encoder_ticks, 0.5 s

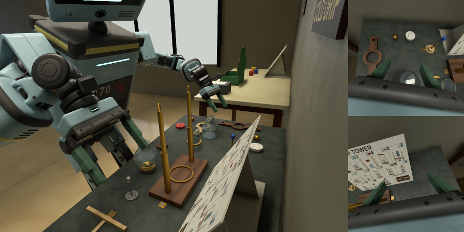R joints 61 61 -21 131 -128 91 45, 501 -335 302, 65 1 -76, 1 -100 0, 110. L joints 40 74 -29 127 -132 54 35, 481 346 163, 61 -16 -77, -26 -97 0, 76. Torso joints 425. Base. Camera 760 -548 519, -49 78 -39, 86 50 -7
2737,2740,1808,3542,590,3088,2557,110,2498,2895,1713,3490,548,2665,2451,76,425,0,0,2048

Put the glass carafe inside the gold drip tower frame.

2741,2740,1809,3542,592,3090,2557,110,2525,2824,1701,3588,417,2925,2726,76,424,0,0,2048
